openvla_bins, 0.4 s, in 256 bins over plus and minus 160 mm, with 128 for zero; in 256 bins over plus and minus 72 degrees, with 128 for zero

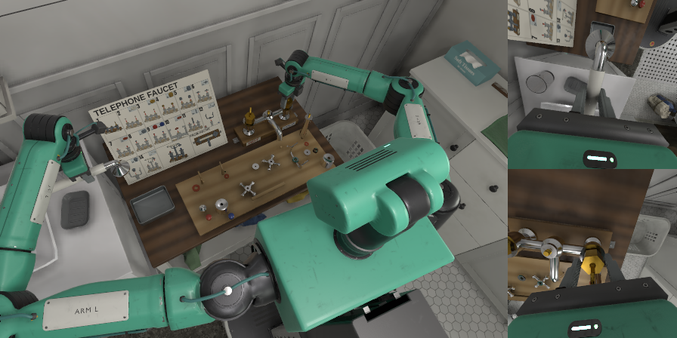R 140 -279 1300, -7 47 88, 68 -63 38, 47. L -456 14 862, -7 46 88, 49 78 -38, 23. Base. Camera 1141, 7 -46 -88

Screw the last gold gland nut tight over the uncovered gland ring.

128 128 128 133 88 53 110 128 128 128 128 128 128 0 128 128 128
